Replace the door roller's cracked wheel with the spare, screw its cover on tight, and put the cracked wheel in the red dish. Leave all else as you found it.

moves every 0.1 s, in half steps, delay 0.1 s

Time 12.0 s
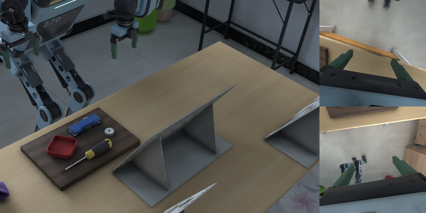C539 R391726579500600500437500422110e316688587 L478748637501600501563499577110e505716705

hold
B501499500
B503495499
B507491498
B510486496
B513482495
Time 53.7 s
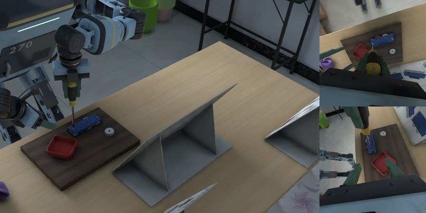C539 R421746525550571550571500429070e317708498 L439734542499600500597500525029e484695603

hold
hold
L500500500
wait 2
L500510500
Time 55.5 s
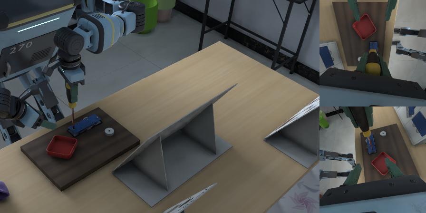C539 R421746525550571550571500429070e317708498 L439736542500600500439501579029e484689604

L500504500500386500500
L500504500500386500500
L502504500500386502500
L502504500500386502500
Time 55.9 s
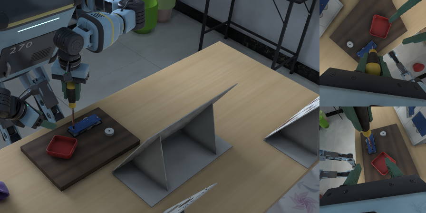C539 R421746525550571550571500429070e317708498 L440736542501600500400501493029e484687605

L500504500500386502500
L500504498502386500500
L500504500502386500500
L500504500500386500500e500480506
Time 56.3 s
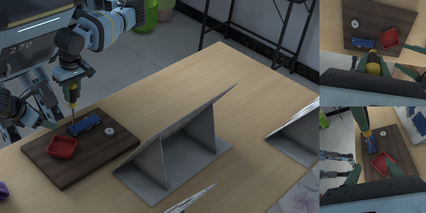C539 R421746525550571550571500429070e317708498 L440736542501600501432501426029e483685605

L500504500500386500500
L500502500500386502500
L500500500500394500500
L500492500
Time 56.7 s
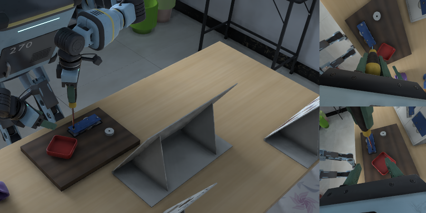C539 R421746525550571550571500429070e317708498 L440736542500600501522501402029e483680605

L500486500500504500500
L500486500498556500500
L500494500498594500500
L500500500500608500500
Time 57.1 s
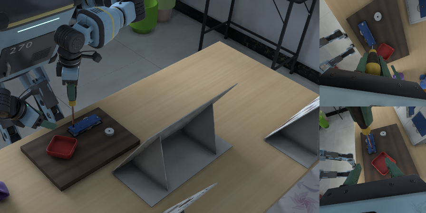C539 R421746525550571550571500429070e317708498 L440734542500600500487500401029e483681606

L500500498500610498500
L500500498500610498500
L500500500500612500500
L500500500498612500500
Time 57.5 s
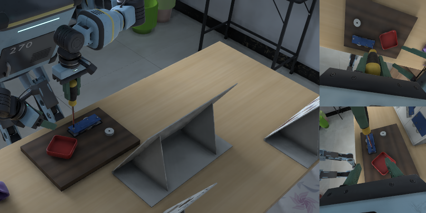C539 R421746525550571550571500429070e317708498 L440734542501600501424501436029e483684605

L500500500498612500500
L498500500500612500500
L498500500500612500500
L498498500498612498500
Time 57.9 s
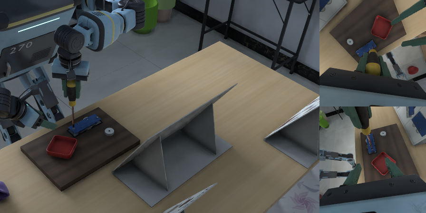C539 R421746525550571550571500429070e317708498 L439734542500600500401500516029e484687604

L500500500498612498500
L500500500500612500500
L500500500500610500500
L500500500500610500500
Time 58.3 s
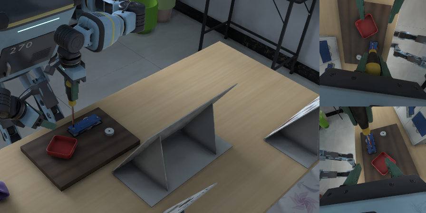C539 R421746525550571550571500429070e317708498 L439734542500600499447501585029e484689604

L500500502500610498500
L500498502500612498500
L498498502500612500500
L500500500500610500500
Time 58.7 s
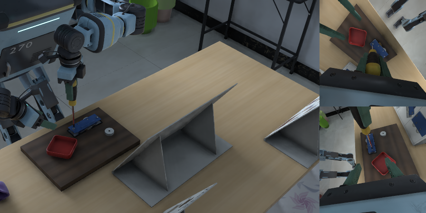C539 R421746525550571550571500429070e317708498 L439734542500600500530500595029e484691604

L500500500498610500500e502498502
L500500500498612500500
L502500502500604498500
L502500500500564498500
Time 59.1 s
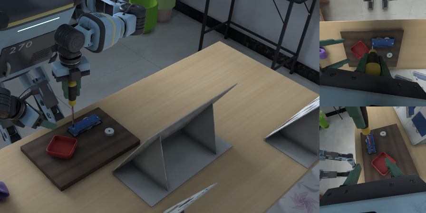C539 R421746525550571550571500429070e317708498 L439734542499600499591501541029e484692604

L500500500500522500500
hold
hold
hold
L500508500500500500500
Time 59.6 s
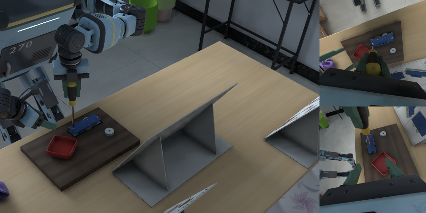C539 R421746525550571550571500429070e317708498 L439734543500600500597500523029e484692604

L500516500500494500500
L500512500500456500500
L500502500500416500500
L498500498500396500500
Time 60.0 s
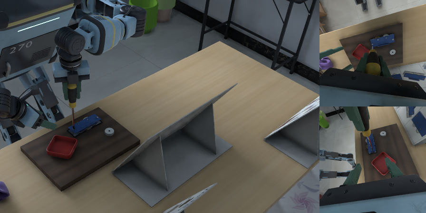C539 R421746525550571550571500429070e317708498 L439736542500600500593501537029e484693604

L500500498502394500500
L500500498500396500500
L500500500500396500500
L500500500500396500500
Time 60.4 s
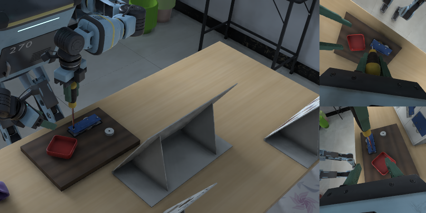C539 R421746525550571550571500429070e317708498 L439736542500600500538500592029e484692604

L500500500500394500500
L500500500500394500500
L500498500500394502500e500486502
Re498504500 L500500498500396502500
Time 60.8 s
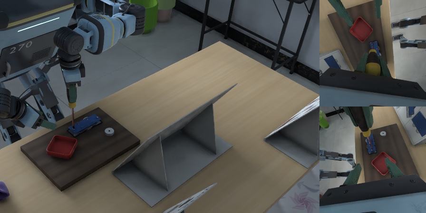C539 R421746525550571550571500429070e317708498 L439736542501600499451501587029e484690604

L500500498500396500500
L500500500500394500500
L502500500500396502500
L502500500500396502500e500486502
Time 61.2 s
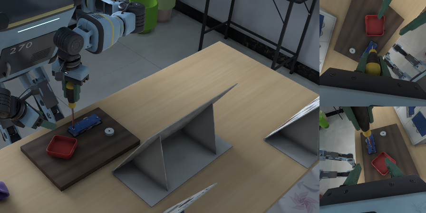C539 R421746525550571550571500429070e317708498 L439736542501600500403501525029e484689604

L502500500500394500500
L500500500502394500500
L500500500500396502500
L500500500500396500500
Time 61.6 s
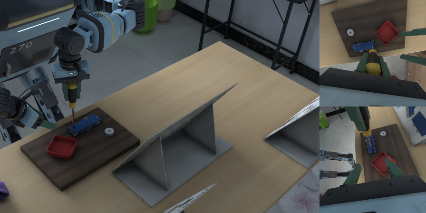C539 R421746525550571550571500429070e317708498 L440736542501600500415501447029e484686605

L500498500500402500500
L500488500500430500500
L502480502500468500500
L506484504500514500500
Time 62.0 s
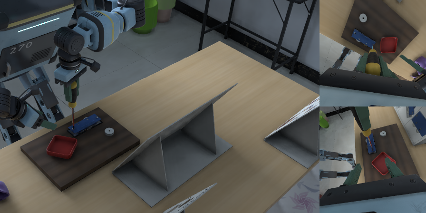C539 R421746525550571550571500429070e317708498 L440735542501600500459500409029e483685605

L509490509500554500500
L515492513500582500500
L517492515500600500500
L517492517500608500500
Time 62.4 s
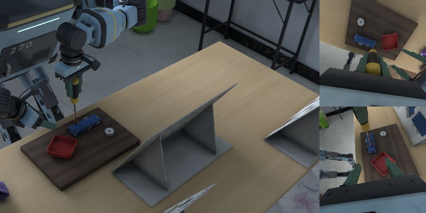C539 R421746525550571550571500429070e317708498 L442732544501600500431500427029e485685607

L519492517500610500500
L519494517500610500500
L517494517500608500500e517502515
L517494517498610498500
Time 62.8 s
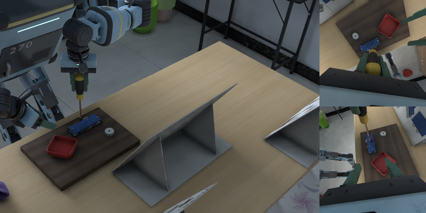C539 R421746525550571550571500429070e317708498 L446730548500600500401500512029e490687611

L517496517498612498500
L517500517500610500500
L519500517502608500500
L519502517500610498500
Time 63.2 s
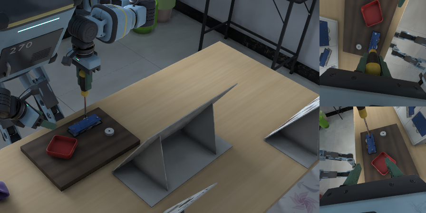C539 R421746525550571550571500429070e317708498 L449730552500600499435501576029e493689614

L517504517500610500500
L517506519500610500500
L519506519500610500500
L519506517500610500500
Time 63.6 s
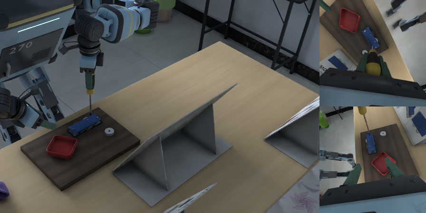C539 R421746525550571550571500429070e317708498 L453731556500600500514500599029e496692617

L519506517500608498500e514502521
L515506515500592498500e514482525
L511504511500572500500e509484517
L508500507500540500500e507492513
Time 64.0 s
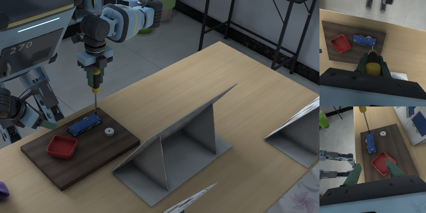C539 R421746525550571550571500429070e317708498 L457732560500600500580500560029e499693622

L504500502500512500500e504498506
L500498500
hold
L498502500500500500500
